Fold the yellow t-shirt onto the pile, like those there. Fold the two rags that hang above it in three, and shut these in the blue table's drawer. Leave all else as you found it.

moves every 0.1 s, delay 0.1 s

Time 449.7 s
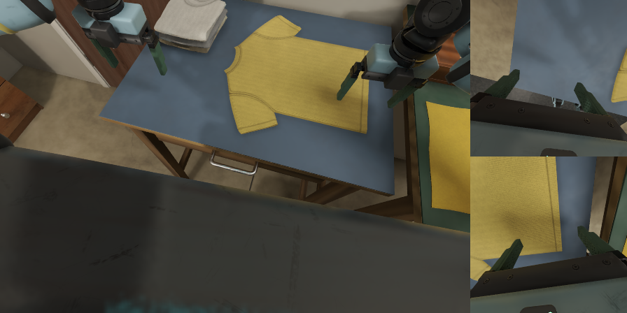C567 R581599330500600501598500480110e620553264 L446588344500600500598500480110e384543298 E511567

hold
E499490
E496466
E492432
E489400
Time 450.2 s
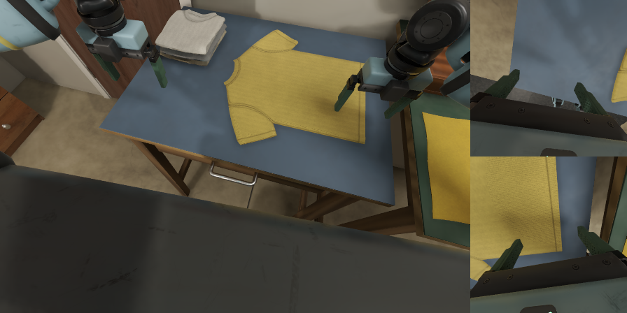C557 R579602329500600501598500482110e620556263 L444590340500600500598500482110e383545293 E510557

E486380
E486375
E487387
E490415
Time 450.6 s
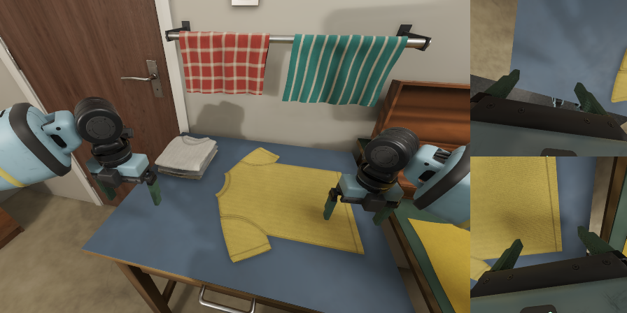C527 R573613328500600501599500488110e618566265 L438601331500600500599500488110e380556280 E507527

E494451
hold
hold
hold
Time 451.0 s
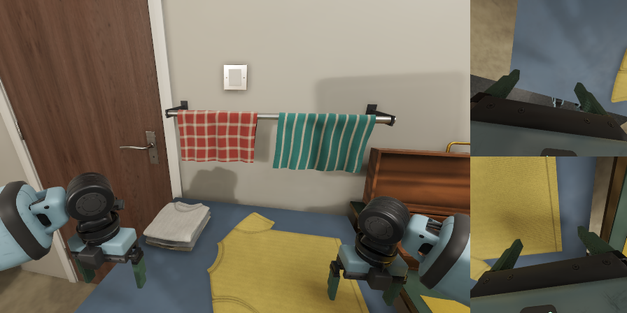C520 R572615329500600501599500490110e617569267 L436604329500600500599500489110e379559278 E506520

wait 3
E500504
E498523
E494553
E491579
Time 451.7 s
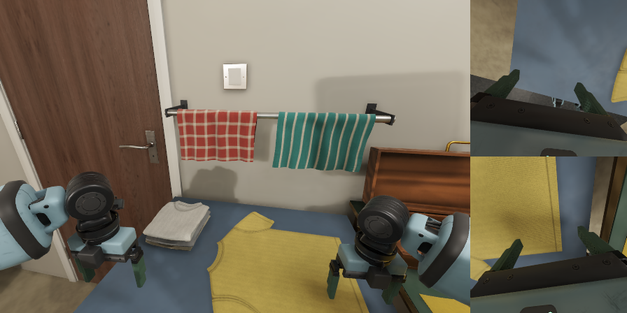C523 R572614329500600501600500490110e617568267 L436602329500600500599500490110e379557278 E505523

E490589
E492576
hold
hold
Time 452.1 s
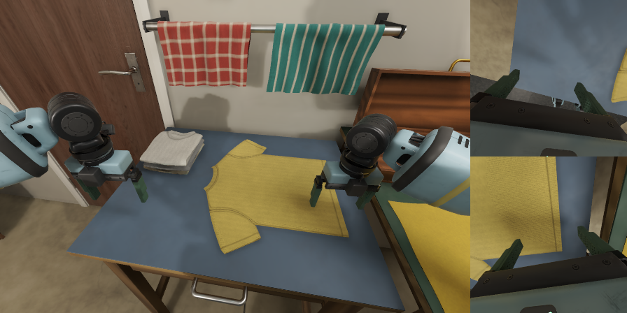C544 R567606334500600501600500494110e615560274 L432594329500600500600500494110e377549275 E503544

hold
hold
hold
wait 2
R500500499500498500500 L503500499500502500500
